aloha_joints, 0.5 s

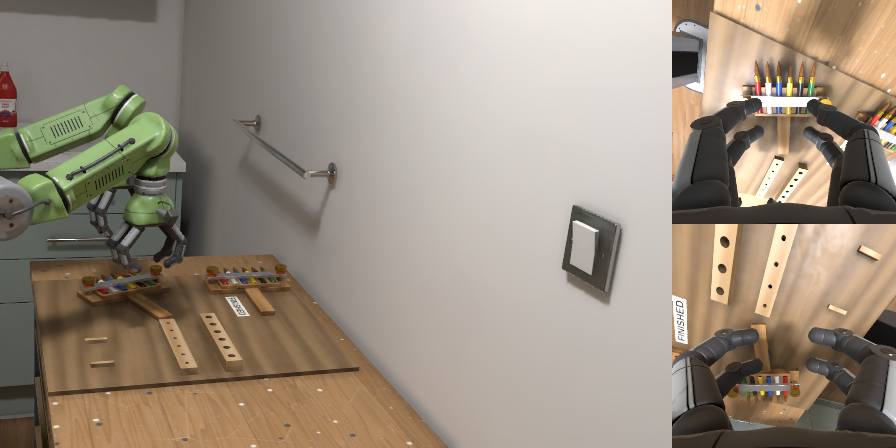R joints -23 1 55 59 115 153 -63, 500 -20 134, 0 0 -100, -93 -36 0, 48, tips 19 -32 130, 18 32 130, -18 32 131, -18 -32 130. L joints -1 -21 80 56 116 152 -42, 476 192 151, 0 0 -100, 94 35 0, 49, tips 19 32 147, 18 -32 147, -18 -32 147, -18 33 147. Torso joints 768. Base. Camera 223 -1593 701, 37 89 -27, 93 -36 9
[-0.016, -0.373, 1.393, 0.976, 2.031, 2.651, -0.734, 0.39, 0.019, 0.032, 0.147, 0.018, -0.032, 0.147, -0.018, -0.032, 0.147, -0.018, 0.033, 0.147, -0.402, 0.011, 0.959, 1.035, 2.012, 2.674, -1.095, 0.38, 0.019, -0.032, 0.130, 0.018, 0.032, 0.130, -0.018, 0.032, 0.131, -0.018, -0.032, 0.130, 0.768, 0.000, 0.000, 0.000]

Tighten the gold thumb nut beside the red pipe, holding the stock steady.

done
